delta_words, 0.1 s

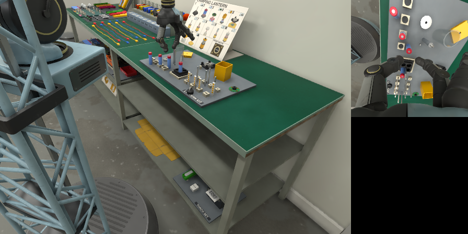R -19 359 1054, 5 100 5, 73 -7 68, 29, tips 0 -27 176, 30 126 155, 0 25 178, -30 126 155. Camera 1288, 1 60 80, 100 -2 0

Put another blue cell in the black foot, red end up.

R left 4 down 16 away 7 tipaway 1 cw 13 close 1t500500500i500500499m500500500r500500499
